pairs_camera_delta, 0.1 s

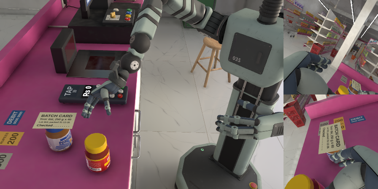R -148 60 812, -11 92 -37, -88 8 46, 81, tips 12 -11 103, 18 87 105, 3 90 106, -11 90 103. L 207 38 576, -72 -29 63, 69 -37 62, 81, tips 13 10 103, 18 -89 104, 3 -89 105, -11 -90 102. Camera 707, 1 -79 -62

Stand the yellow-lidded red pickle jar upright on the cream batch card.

R: position x=+2 y=+7 z=-10 rotation rx=+4.5 ry=-7.7 rz=+1.9 thumb thumb_x=+0 thumb_y=+0 thumb_z=+0 index index_x=+0 index_y=+2 index_z=+0 middle middle_x=+0 middle_y=-1 middle_z=+0 ring ring_x=+0 ring_y=-1 ring_z=+0 | L: rotation rx=-0.1 ry=+0.0 rz=+0.0
